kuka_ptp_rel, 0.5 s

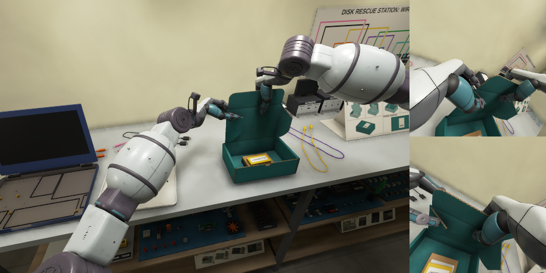R joints 133 28 -80 89 62 -87 64, 882 -29 217, 1 0 -100, 100 -9 1, 0, tips 21 45 152, 32 61 154, 5 64 153. L joints 103 47 -57 91 105 -36 47, 882 90 209, -7 -94 -34, -100 7 0, 29, tips 22 -34 153, 30 -84 155, 6 -83 154. Torso joints 285. Base. Camera 249 325 586, 80 -16 -58, -21 -98 -2

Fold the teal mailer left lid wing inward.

R: PTP_REL {A1 0.00, A2 0.64, A3 0.26, A4 1.55, A5 0.19, A6 -0.11, A7 -0.46}
L: PTP_REL {A1 -0.09, A2 1.53, A3 -0.66, A4 2.75, A5 -2.24, A6 1.67, A7 3.26}
L: GRIP(24.6)
L: SET_thumb({thumb_x -2.0, thumb_y 1.6, thumb_z 0.4})
L: SET_index({index_x 0.0, index_y 4.9, index_z 0.0})
L: SET_middle({middle_x 0.0, middle_y 4.4, middle_z -0.1})
